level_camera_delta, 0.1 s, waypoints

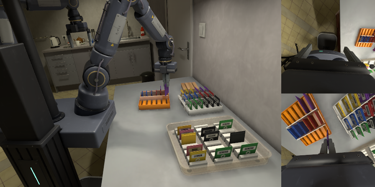R 104 353 864, 0 100 0, 89 0 -46, 5. L -369 119 1043, 0 100 0, 99 0 -14, 110. Base. Camera 500, -4 41 91, 99 11 0

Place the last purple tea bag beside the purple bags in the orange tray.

R475501576500478501501 L500500500500500500500 B500500500
